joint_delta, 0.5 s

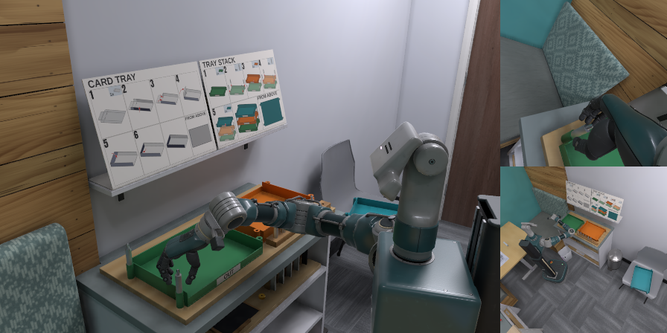R joints 70 41 -57 113 51 -85 43, 571 -74 906, 11 0 -99, 95 29 11, 33, tips 14 23 124, 21 70 126, 4 72 126, -13 71 121, -27 71 109. Torso joints 541. Base. Camera 161 766 1566, 24 -90 -36, -97 -26 0

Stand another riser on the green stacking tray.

R535500505494531481496501t500500500i500501500m500500499r500501500l500503500 B500500500
